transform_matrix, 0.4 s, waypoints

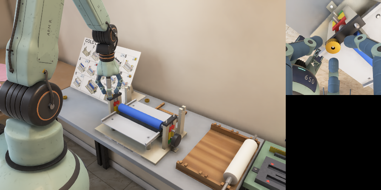R 338 96 159, 0 -1 -100, 28 -96 1, 39, tips 0 -27 146, 24 13 147, -24 14 147. Base. Camera -254 -571 644, 67 55 -49, 63 -77 0
matrix: 0.961 0.276 -0.002 0.338 0.275 -0.961 -0.006 0.096 -0.004 0.006 -1.000 0.159; gripper: 0.039; thumb: 0.000 -0.027 0.146; index: 0.024 0.013 0.147; middle: -0.024 0.014 0.147
base: 0.000 0.000 0.000

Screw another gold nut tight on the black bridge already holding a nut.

matrix: 0.894 0.449 0.001 0.334 0.449 -0.893 -0.006 0.116 -0.002 0.006 -1.000 0.184; thumb: 0.000 -0.028 0.146; middle: -0.024 0.015 0.147
